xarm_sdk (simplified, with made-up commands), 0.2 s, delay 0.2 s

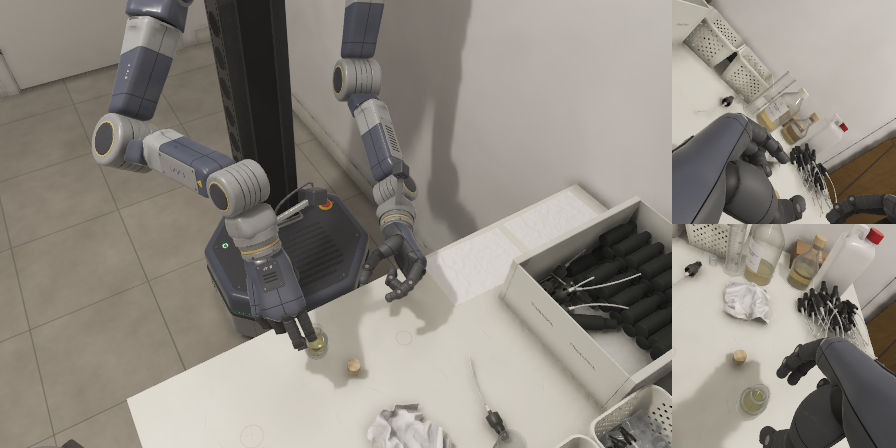R 619 -242 99, 1 21 -98, 97 -26 -4, 53, tips 15 13 124, 24 81 125, 6 82 125, -10 40 66, -21 39 60. L 635 -107 110, 35 -94 0, -94 -35 0, 23, tips 15 -20 125, 15 -73 126, 6 -44 74, -10 -40 66, -22 -39 60. Camera 1043 -425 843, -57 33 -75, 50 87 0
right.set_servo_cartesian([619.2, -242.1, 98.8, -177.4, -12.0, 74.6])
right.set_gripper_position(473)
right.move_thumb(15.1, 13.1, 123.9)
right.move_index(23.6, 81.1, 125.1)
right.move_middle(6.2, 81.9, 125.0)
right.move_ring(-9.9, 39.9, 66.5)
right.move_little(-21.3, 39.0, 59.8)
left.set_servo_cartesian([635.2, -106.7, 110.0, 143.8, -89.8, -33.5])
left.set_gripper_position(203)
left.move_thumb(14.8, -20.3, 124.5)
left.move_index(15.3, -72.8, 125.5)
left.move_middle(6.2, -43.6, 73.9)
left.move_ring(-10.2, -40.2, 66.2)
left.move_little(-21.7, -39.0, 59.6)

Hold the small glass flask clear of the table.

right.set_servo_cartesian([631.1, -226.4, 60.2, -177.3, -12.1, 74.1])
right.set_gripper_position(225)
right.move_thumb(15.4, 25.8, 122.7)
right.move_index(23.0, 73.6, 124.6)
right.move_middle(6.2, 75.0, 123.9)
right.move_ring(-9.9, 39.9, 65.0)
right.move_little(-21.1, 39.0, 58.8)
left.set_servo_cartesian([635.3, -106.5, 109.9, 137.8, -89.8, -27.5])
left.move_thumb(14.4, -20.4, 124.1)
left.move_index(15.0, -73.0, 125.2)
left.move_middle(6.1, -44.3, 74.3)
left.move_ring(-10.2, -40.2, 66.5)
left.move_little(-21.5, -39.0, 60.0)
